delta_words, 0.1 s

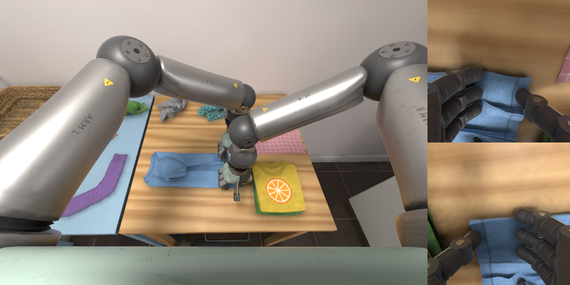R 75 624 261, 0 100 9, -100 0 1, 36, tips 0 -28 145, 23 26 147, 0 26 147, -23 26 147. L 74 626 377, 0 100 -10, 100 0 0, 36, tips 0 28 145, 23 -26 147, 0 -25 147, -23 -26 146. Base. Head 0 54. Camera 1447, 0 82 58, 100 0 0

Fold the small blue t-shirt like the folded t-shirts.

R down 3 open 1t500499500i500500500m500500500r500500500 L down 3 near 1 tipaway 0 open 1t500499500i500500500m500500500r500500500 E500500
